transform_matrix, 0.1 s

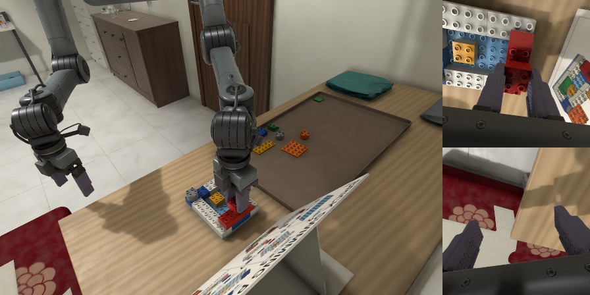R 482 -180 78, 0 0 -100, 50 87 -1, 94. L 611 252 78, 0 0 -100, 83 56 0, 30. Base. Camera 1018 210 560, -79 3 -61, 10 99 -7
right matrix: -0.866 0.500 -0.005 0.482 0.500 0.866 -0.004 -0.180 0.002 -0.006 -1.000 0.078; gripper: 0.094
left matrix: -0.563 0.827 -0.001 0.611 0.827 0.563 0.002 0.252 0.002 0.000 -1.000 0.078; gripper: 0.030
base: 0.000 0.000 0.000

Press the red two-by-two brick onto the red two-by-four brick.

right matrix: -0.866 0.500 -0.004 0.483 0.500 0.866 -0.004 -0.180 0.002 -0.006 -1.000 0.078
left matrix: -0.563 0.827 -0.001 0.612 0.827 0.563 0.001 0.252 0.001 0.000 -1.000 0.078; gripper: 0.022
